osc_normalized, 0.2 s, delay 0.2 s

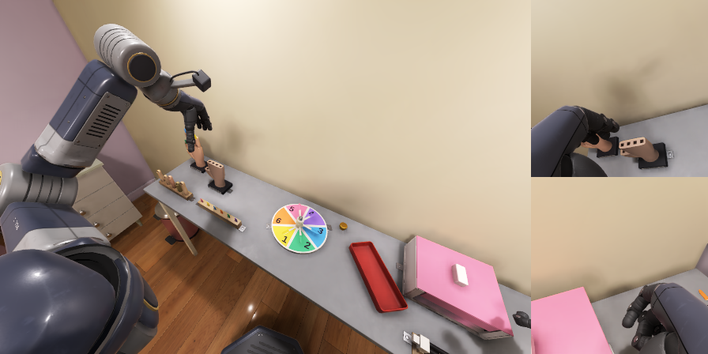R 384 -541 129, 43 27 -86, 52 -85 -1, 24, tips 17 20 106, 17 74 108, 7 44 74, -10 40 66, -21 39 60. L 485 336 395, 0 0 -100, -99 -16 0, 96, tips 15 12 123, 21 -106 124, 4 -106 125, -13 -107 122, -28 -104 102. Base. Camera 112 25 655, 70 22 -68, 30 -95 0

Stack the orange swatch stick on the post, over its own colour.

[-0.068, -0.242, -0.084, 0.007, 0.001, -0.222, 0.50, 0.000, 0.000, 0.000, 0.000, 0.000, 0.000, 0.000, 0.000, 0.000, 0.000, 0.000, 0.000, 0.000, 0.000, 0.000, 0.000, 0.000, 0.000, 0.000, 0.000, 0.000, -1.00, 0.000, 0.000, 0.000, 0.000, 0.000, 0.000, 0.000, 0.000, 0.000, 0.000, 0.000, 0.000, 0.000, 0.000, 0.000, 0.000, 0.000, 0.000]
